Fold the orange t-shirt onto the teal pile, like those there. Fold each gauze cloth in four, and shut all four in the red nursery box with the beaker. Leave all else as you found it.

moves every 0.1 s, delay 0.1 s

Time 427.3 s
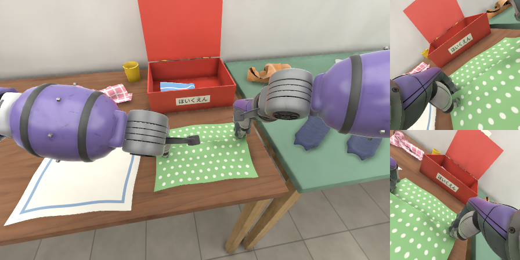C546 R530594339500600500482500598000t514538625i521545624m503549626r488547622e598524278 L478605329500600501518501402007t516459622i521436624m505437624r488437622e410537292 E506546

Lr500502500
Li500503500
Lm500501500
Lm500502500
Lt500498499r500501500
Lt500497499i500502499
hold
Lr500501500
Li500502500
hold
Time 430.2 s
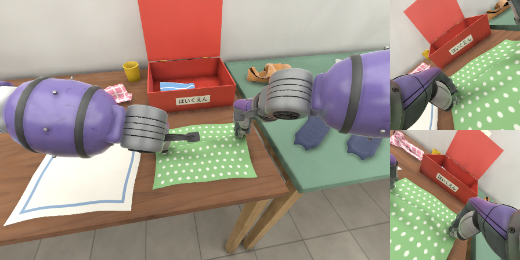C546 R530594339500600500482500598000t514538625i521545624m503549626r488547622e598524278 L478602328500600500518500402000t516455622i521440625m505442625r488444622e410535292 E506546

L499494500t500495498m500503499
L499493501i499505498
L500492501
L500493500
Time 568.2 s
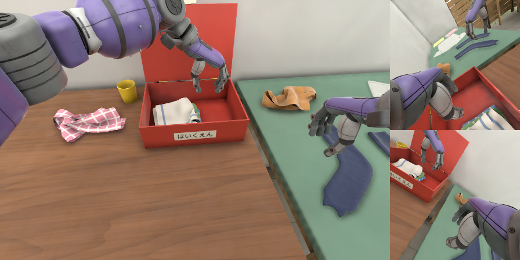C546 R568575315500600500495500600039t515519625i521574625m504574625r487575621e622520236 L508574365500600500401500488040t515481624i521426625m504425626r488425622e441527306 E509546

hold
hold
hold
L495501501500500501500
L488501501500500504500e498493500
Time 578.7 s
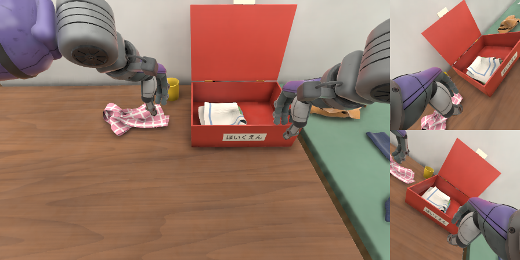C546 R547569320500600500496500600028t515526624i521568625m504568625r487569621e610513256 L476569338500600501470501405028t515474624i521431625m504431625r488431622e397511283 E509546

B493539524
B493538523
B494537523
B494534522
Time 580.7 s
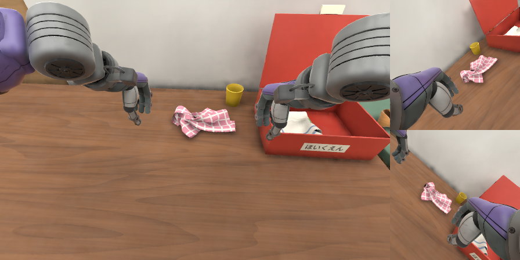C544 R537570325500600500485500599028t515526624i521568625m504568625r487569621e609514267 L465570334500600501481501402028t515474624i521431625m504431625r488431622e394512272 E502544

hold
hold
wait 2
L501500501
R503500500 L504501504
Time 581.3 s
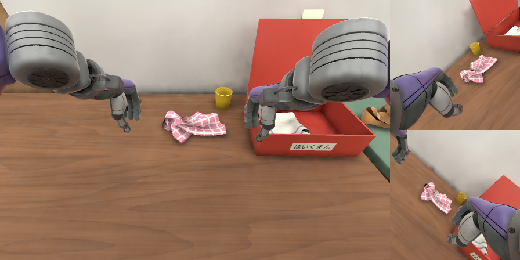C543 R533570326500600500481500598028t515526624i521568625m504568625r487569621e607514271 L461570332500600501484501401028t515474624i521431625m504431625r488431622e392512268 E500543

R507500500 L508503509500499500500
R511499499 L515505516500498500500
R514499499 L519506521500497500500
R516499499 L521507523500497500500
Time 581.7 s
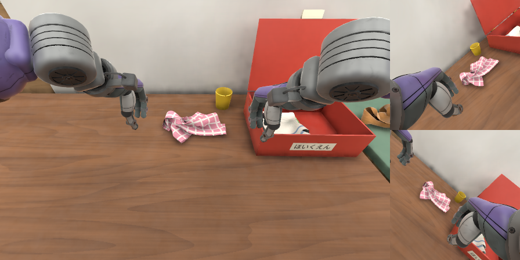C543 R537570326500600500481500598028t515526624i521568625m504568625r487569621e609515269 L465572337500600500486500401028t515474624i521431625m504431625r488431622e396512272 E500543

R516499499 L521508523500497500500
R515499499 L521508523500496500500
R515499499 L520509523501496500500e526500519
R514499499 L519509522501497500500
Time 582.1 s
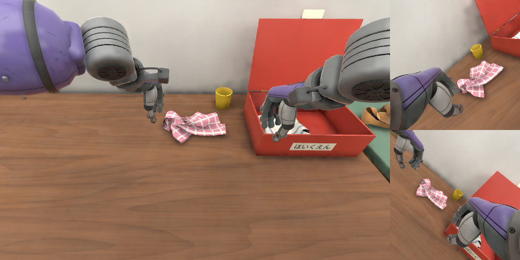C543 R543570325500600500481500598028t515526624i521568625m504568625r487569621e613517264 L474575347500600500491500400028t515474624i521431625m504431625r488431622e406513282 E500543

R514499498 L519509522500497500500
R513499498 L519509522500496500500
R513499498 L518509521501496500500
R513499499 L517509520501497500500
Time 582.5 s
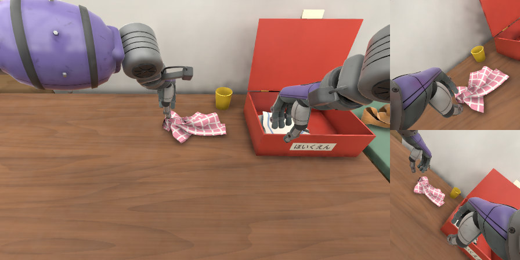C543 R549569325500600500481500598028t515526624i521568625m504568625r487569621e616518259 L481579356500600500496500400028t515474624i521431625m504431625r488431622e417515289 E500543

R513500498 L517510521500497500500
R512500498 L517510521500496500500
R512500497 L517510520501496500500
R512500497 L517510521501496500500e530507509
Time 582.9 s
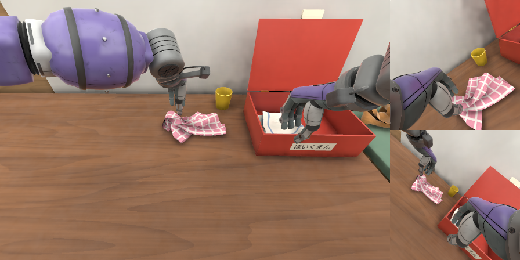C543 R554569324500600500481500598028t515526624i521568625m504568625r487569621e619520254 L488583365500600499501499400028t515474624i521431625m504431625r488431622e428519294 E500543

R512500497 L517511523501496500500
R513500498 L518511524500495500500
R513500498 L518512524500495500500
R512500497 L517512522501495500500
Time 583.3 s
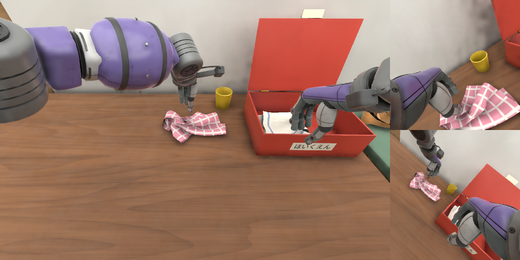C543 R559569323500600500481500598028t515526624i521568625m504568625r487569621e621522250 L495587374500600499508499400028t515474624i521431625m504431625r488431622e442523298 E500543

R511500497 L515513521501495500500
R509500497 L512513517501496500500
R507500498 L510512514501497500500
R504500499 L507512509
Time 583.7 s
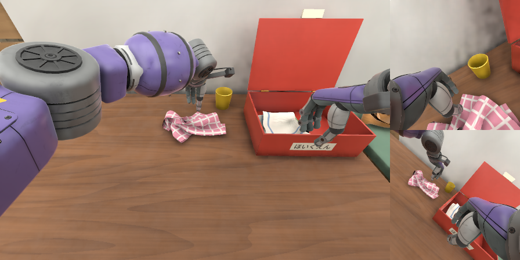C543 R563569322500600500481500598028t515526624i521568625m504568625r487569621e623523246 L501592382500600499514499401028t515474624i521431625m504431625r488431622e457530299 E500543

R502500500 L504512504
L501513501
L500513500e503513499
L500513500500499500500e502514497
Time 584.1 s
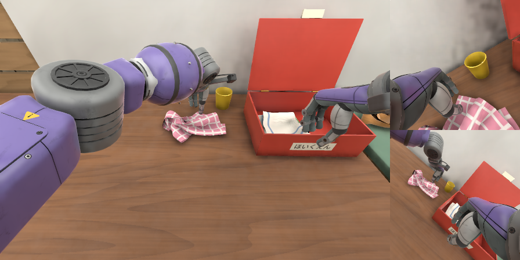C543 R564569322500600500481500598028t515526624i521568625m504568625r487569621e623524244 L503597384500600500515500401028t515474624i521431625m504431625r488431622e464535298 E500543

L499513500
L500511499
L500508499
L500507500
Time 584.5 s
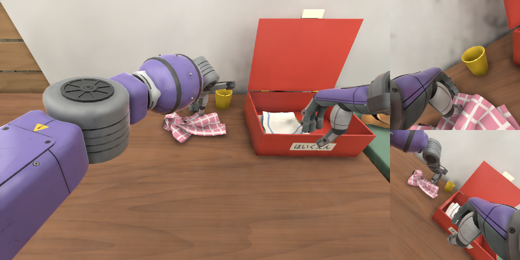C543 R564569322500600500481500598028t515526624i521568625m504568625r487569621e623524245 L503603384500600500516500401028t515474624i521431625m504431625r488431622e465540298 E500543

L500506500e501508499
L500505500
L500505500
hold
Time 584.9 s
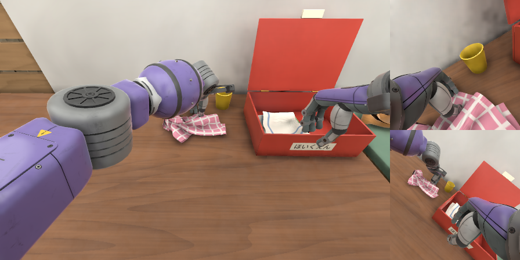C543 R564569322500600500481500598028t515526624i521568625m504568625r487569621e623524245 L503605384500600500516500401028t515474624i521432625m504432625r488431622e465543297 E500543

L500503500
hold
Lt500501500
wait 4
R499500501
Li500498501
hold
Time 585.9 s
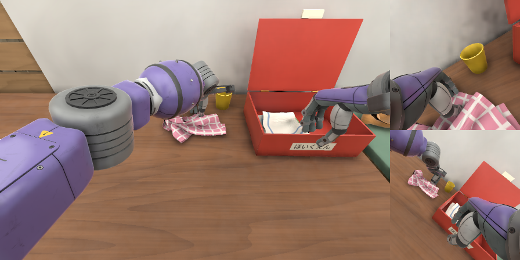C543 R564569322500600500481500598028t515526624i521568625m504568625r487569621e623524245 L503605384500600500516500401028t515475624i521432625m504432625r488431622e466543297 E500543

hold
Lt500496500i500505500m500504500r500505500
Lm500505500
Lt500495500i500506500r500505500
Lt500496500i500506500m500505500r500505500
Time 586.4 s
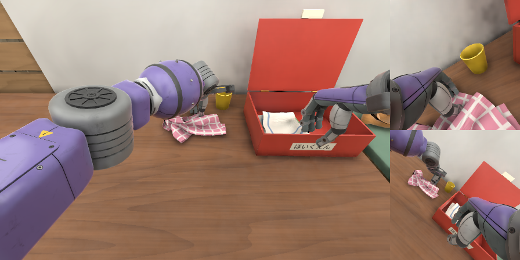C543 R564569322500600500481500598028t515526624i521568625m504568625r487569621e623524245 L503605384500600501516501401023t515473624i521435626m504435625r488435622e466543297 E500543

Lt500496500i500506500m500505500r500505500
Lt500496500i500506500m500505500r500505500
Lt500496500i500506500m500505500r500505500
Lt500496500i500506500m500505500r500505500
